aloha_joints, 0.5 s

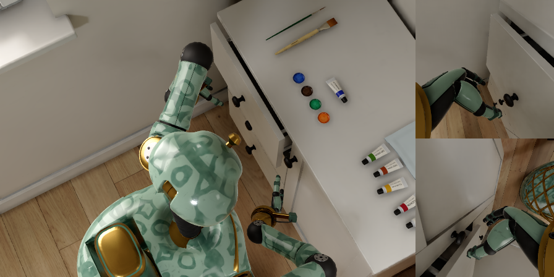R joints 62 2 50 97 -2 58 93, 327 93 667, 63 76 -16, 0 -21 -98, 66, tips 13 0 105, 18 79 106, 4 78 105. L joints 111 39 -32 120 -31 52 96, 291 392 707, 59 -36 -72, -1 -90 44, 42, tips 13 -2 105, 13 -77 106, 5 -37 62. Torso joints 593. Camera 13 -318 2451, 11 33 -94, 89 -46 -6
[1.941, 0.678, -0.551, 2.098, -0.549, 0.902, 1.677, 0.52, 0.013, -0.002, 0.105, 0.013, -0.077, 0.106, 0.005, -0.037, 0.062, 1.086, 0.034, 0.865, 1.701, -0.037, 1.004, 1.616, 0.82, 0.013, 0.000, 0.105, 0.018, 0.079, 0.106, 0.004, 0.078, 0.105, 0.593]

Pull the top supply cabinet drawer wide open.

[1.870, 0.652, -0.454, 2.045, -0.472, 0.876, 1.663, 0.43, 0.013, -0.008, 0.105, 0.013, -0.071, 0.106, 0.005, -0.037, 0.062, 1.097, -0.063, 0.899, 1.486, 0.059, 0.857, 1.574, 0.69, 0.013, 0.006, 0.105, 0.018, 0.073, 0.106, 0.004, 0.071, 0.105, 0.593]
